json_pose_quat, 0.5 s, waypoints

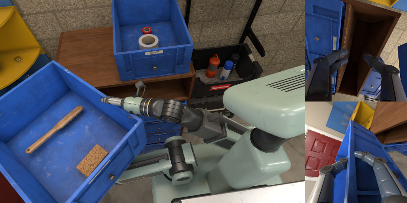R 212 415 1453, 45 86 -24, 32 -41 -85, 17, tips 0 -14 145, 12 3 145, -12 36 146. L 279 609 1071, 100 -6 -5, 6 18 98, 38, tips 0 28 146, 12 -27 146, -12 -27 146. Camera -186 284 2017, 55 -4 -84, -13 -99 -4
{"right": {"position": [0.212, 0.415, 1.453], "rotation": [0.545, -0.788, -0.006, -0.287], "gripper": 0.017, "thumb": [0.000, -0.014, 0.145], "index": [0.012, 0.003, 0.145], "middle": [-0.012, 0.036, 0.146]}, "left": {"position": [0.279, 0.609, 1.071], "rotation": [0.545, 0.479, 0.543, 0.422], "gripper": 0.038, "thumb": [0.000, 0.028, 0.146], "index": [0.012, -0.027, 0.146], "middle": [-0.012, -0.027, 0.146]}}

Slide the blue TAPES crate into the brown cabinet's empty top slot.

{"right": {"position": [0.212, 0.414, 1.463], "rotation": [0.572, -0.772, 0.010, -0.279], "gripper": 0.001, "thumb": [0.000, 0.006, 0.133], "index": [0.012, -0.019, 0.130], "middle": [-0.012, 0.009, 0.142]}, "left": {"position": [0.279, 0.609, 1.078], "rotation": [0.545, 0.480, 0.543, 0.422], "thumb": [0.000, 0.029, 0.145]}}
